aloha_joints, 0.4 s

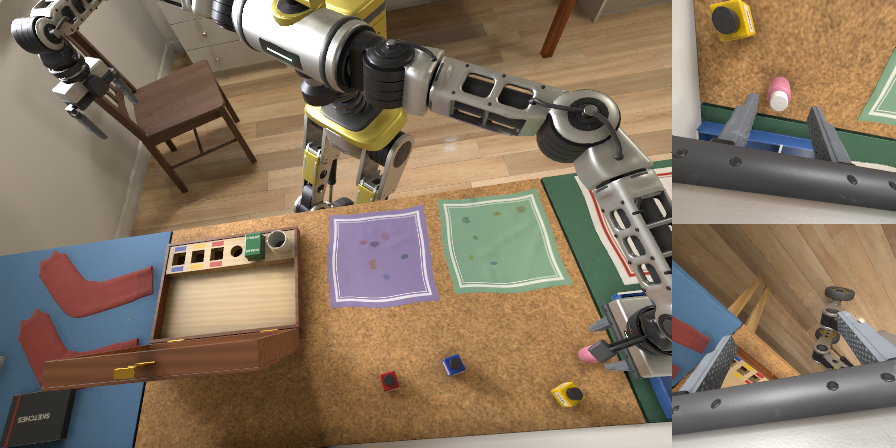R joints 130 68 -120 106 -74 94 -73, 400 -340 270, 0 0 -100, -95 -31 0, 110. L joints 95 106 -113 51 101 -76 -100, 129 754 86, 0 -1 -100, -69 -72 1, 54. Torso joints 404. Base. Camera 451 545 793, -26 -42 -87, -66 73 -16
[1.666, 1.845, -1.973, 0.884, 1.762, -1.324, -1.749, 0.49, 2.272, 1.180, -2.087, 1.854, -1.288, 1.638, -1.273, 1.00, 0.404, 0.000, 0.000, 0.000]

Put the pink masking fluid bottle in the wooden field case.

[1.670, 1.832, -1.987, 0.858, 1.772, -1.318, -1.764, 0.49, 2.272, 1.180, -2.087, 1.854, -1.288, 1.638, -1.273, 1.00, 0.404, 0.000, 0.000, 0.000]
